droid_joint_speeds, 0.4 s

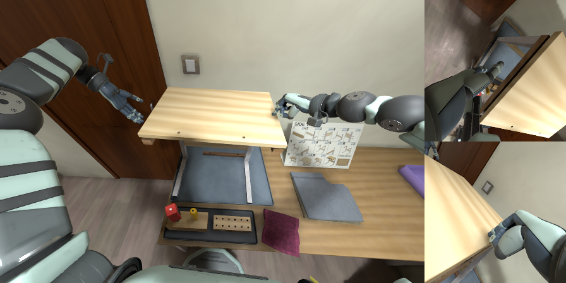R joints 142 58 50 107 24 -12 -52, 551 -172 521, 23 41 -88, 81 42 41, 0, tips 18 37 67, 14 43 105, 5 37 62, -8 34 56. L joints 135 31 19 49 54 -96 29, 541 302 538, -1 -97 -23, -3 -23 97, 34, tips 61 -68 76, 21 -113 89, 3 -117 96, -13 -108 94. Torso joints 831. Base. Head 6 48. Camera 131 8 822, 67 6 -74, 10 -100 0

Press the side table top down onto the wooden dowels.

[0.00, 0.00, 0.00, 0.00, 0.00, 0.00, 0.00, 1.00, 0.000, 0.000, 0.000, 0.000, 0.000, 0.000, 0.000, 0.000, 0.000, 0.000, 0.000, 0.000, 0.00, 0.00, 0.00, 0.00, 0.00, 0.00, 0.00, 0.89, 0.007, 0.035, 0.022, -0.021, 0.074, 0.046, -0.003, 0.080, 0.036, 0.000, 0.054, 0.037, 0.000, 0.000, 0.000, 0.000, 0.00, 0.00]
